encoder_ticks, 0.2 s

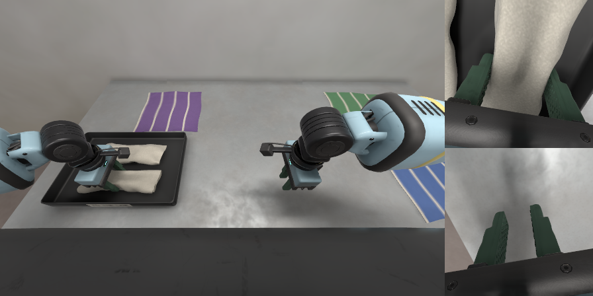R joints 114 49 -98 132 83 -84 -7, 360 -183 889, -2 0 -100, 100 1 -2, 26. L joints 100 73 -93 124 76 -78 -37, 391 343 833, 1 0 -100, -100 0 -1, 54. Torso joints 414. Base. Head 0 55. Camera 182 0 1310, 57 0 -82, 0 -100 0
3343,2604,931,3554,2997,1094,1974,26,3188,2878,994,3456,2907,1162,1623,54,414,0,0,2048,2047,2674

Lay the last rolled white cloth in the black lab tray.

3344,2604,932,3555,2997,1093,1974,26,3183,2878,991,3453,2910,1165,1621,45,414,0,0,2048,2048,2673
